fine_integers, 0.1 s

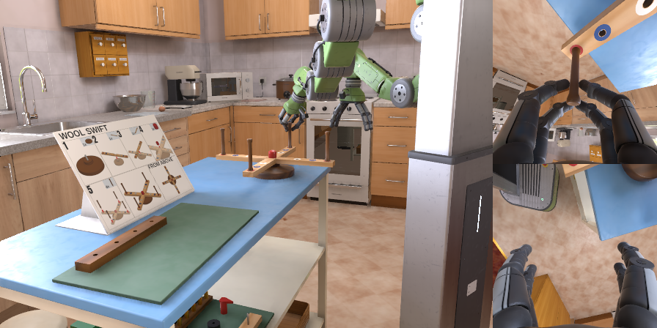R 454 -265 978, 1 3 -100, 97 23 2, 126, tips 18 -74 147, 18 74 147, -18 74 147, -18 -74 147. L 722 -172 962, 57 -12 -81, 18 98 -2, 13, tips 18 13 146, 18 -16 146, -18 -8 145, -18 8 146. Base. Camera -626 1009 1209, 80 -56 -22, -58 -81 -3
45417,-26497,97821,-19389,-24611,-492,12610,1842,-7383,14668,1842,7365,14673,-1842,7365,14673,-1842,-7365,14673,72233,-17192,96206,2198,25085,-1015,1299,1835,1311,14610,1842,-1588,14599,-1842,-759,14550,-1842,780,14569,0,0,0

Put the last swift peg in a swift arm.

45422,-26510,97818,-19396,-24621,-469,12610,1842,-7381,14669,1842,7362,14674,-1842,7362,14675,-1842,-7362,14675,72237,-17193,96192,2198,25086,-1015,2335,1835,2061,14608,1842,-2343,14598,-1842,-1758,14548,-1842,1779,14567,9,-10,-3
